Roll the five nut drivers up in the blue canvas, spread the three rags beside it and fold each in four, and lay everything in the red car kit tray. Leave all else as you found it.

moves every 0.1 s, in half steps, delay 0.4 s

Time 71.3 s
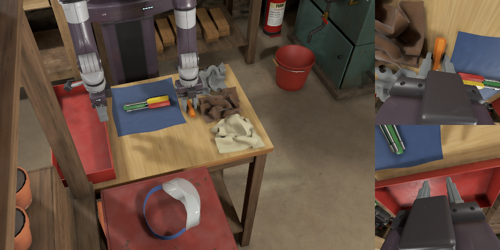C548 R417748481500600500525500403042e406633518 L493771513500600500403500474027e489649537

hold
hold
hold
hold
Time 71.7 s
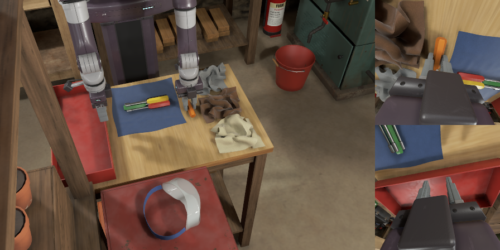C548 R417748481500600500525500403042e406633518 L493771513500600500403500474022e489649537

L499488502
L499476502
L497466500
L496462502
L494464500
L494468500
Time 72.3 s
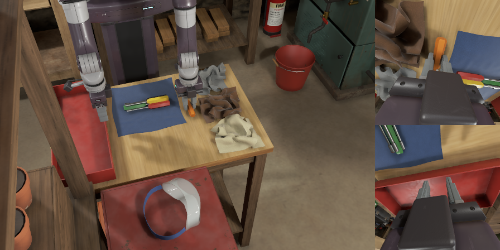C548 R417748481500600500525500403042e406633518 L493770513500600500403500474022e489648537

L493476499500504500500
L490482499502506501500
L487486500503510500500
L482486500503516500500
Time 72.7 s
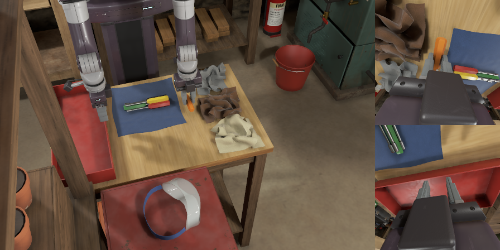C548 R417748481500600500525500403042e406633518 L492763513500600500403500474022e488641538

L477486499502520501500
L476486498503524503500
L473488498504528501500
L472488500504530501500
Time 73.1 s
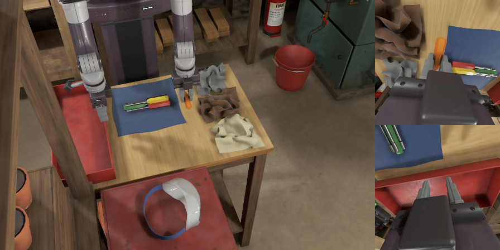C548 R417748481500600500525500403042e406633518 L489759512500600501402500480022e486638539

L469490500505532504500
L469490500505532504500
L469492500505534504500
L466492500506536505500
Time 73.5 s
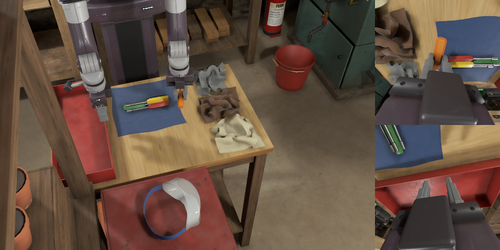C548 R417748481500600500525500403042e406633518 L484757512500600504400500499022e483637539

L466494500506534505500
L469494500506532505500
L469496500505532507500
L469496500505530507500
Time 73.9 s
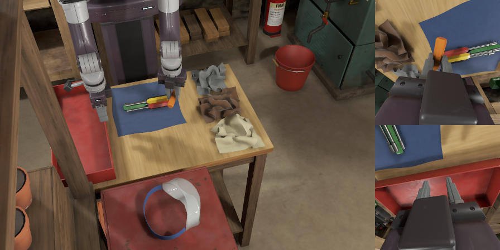C548 R417748481500600500525500403042e406633518 L477755511498600508403497524022e478636539

L469498503505528507500
L469500503505528507500
L467502501506530508500
L465502502509530508500
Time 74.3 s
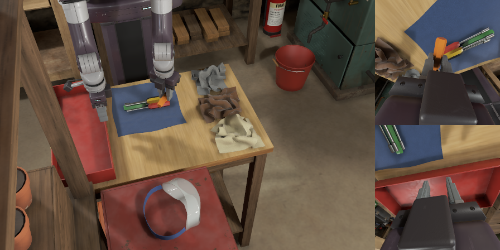C548 R417748481500600500525500403042e406633518 L470754511497599513412491546022e474637538

L463504503509530511500
L462506505509532511500
L462506505509532511500
L462506505510532513500
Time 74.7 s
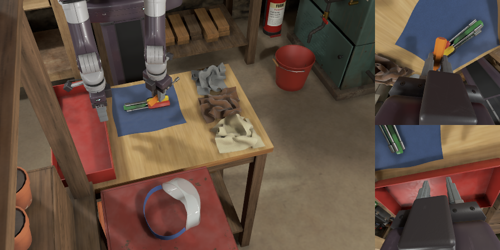C548 R417748481500600500525500403042e406633518 L463755511495598518425484564022e470639537

L463506503510530513500
L465508504508528512500
L466508506508526512500
L471506504508522512500
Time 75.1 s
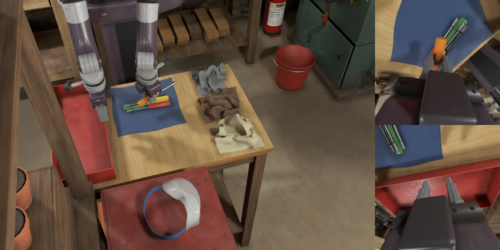C548 R417748481500600500525500403042e406633518 L455756511493596527443474578022e466644535

L473506504507520511500
L478504505505518510500
L485504503504512508500
L489502501503508505500
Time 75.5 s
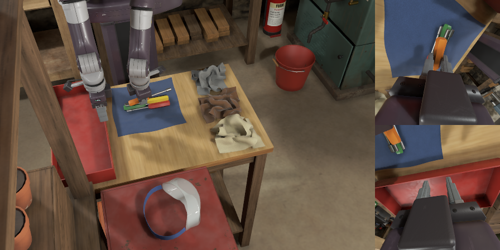C548 R417748481500600500525500403042e406633518 L447758512491593535463464586022e462650533

hold
hold
L500498503
hold
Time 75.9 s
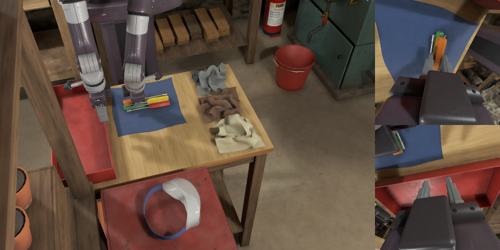C548 R417748481500600500525500403042e406633518 L443760512490591540476459588022e460654532

hold
Re500502500 L502502504e499500492
L502508504e499504492
L500514503e501514496
L500516503e500520497
L500514503e500516497
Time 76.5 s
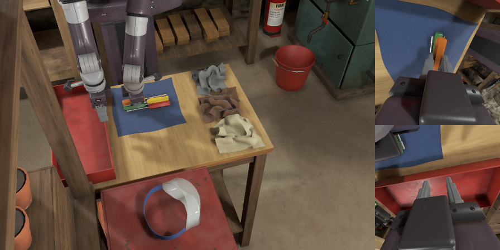C548 R417748481500600500525500403042e406633518 L442760512490591541477458588022e459654531

L500514503
L500512503
L500510503
hold
